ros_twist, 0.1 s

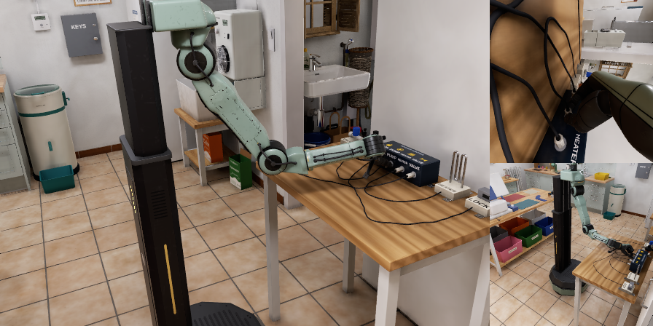R 773 -78 46, 81 4 -59, -3 100 2, 1, tips 17 42 147, 23 69 149, 9 54 76, -14 52 67. Base. Camera -312 -1353 753, 34 86 -39, 92 -38 -5

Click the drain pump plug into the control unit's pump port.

twist: {linear: {x: -0.012, y: -0.008, z: 0.001}, angular: {x: 0.00, y: 0.00, z: 0.00}}
gripper: {position: 0.000}
thumb: {thumb_x: -0.018, thumb_y: -0.100, thumb_z: 0.030}
index: {index_x: -0.014, index_y: 0.081, index_z: 0.031}
middle: {middle_x: 0.000, middle_y: 0.000, middle_z: 0.000}
ring: {ring_x: 0.000, ring_y: 0.000, ring_z: 0.000}
cmd_vel: {linear: {x: 0.000, y: 0.000}, angular: {z: 0.00}}
